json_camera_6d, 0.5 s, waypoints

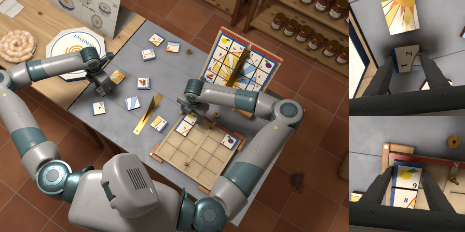R 75 2 1480, 0 38 93, 83 52 -21, 65. L -333 -130 1549, -1 38 93, 73 64 -25, 57. Base. Camera 1407, 1 -38 -93
{"right": {"position": [0.075, 0.002, 1.480], "rotation": [0.565, -0.764, 0.313, 0.825, 0.524, -0.209], "gripper": 0.065}, "left": {"position": [-0.333, -0.130, 1.549], "rotation": [0.684, -0.673, 0.281, 0.729, 0.635, -0.254], "gripper": 0.057}, "base": [0.000, 0.000, 0.000]}

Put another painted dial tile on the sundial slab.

{"right": {"position": [0.081, -0.005, 1.457], "rotation": [0.564, -0.764, 0.312, 0.826, 0.525, -0.208], "gripper": 0.060}, "left": {"position": [-0.327, -0.138, 1.524], "rotation": [0.697, -0.661, 0.277, 0.717, 0.646, -0.261], "gripper": 0.047}, "base": [0.000, 0.000, 0.000]}
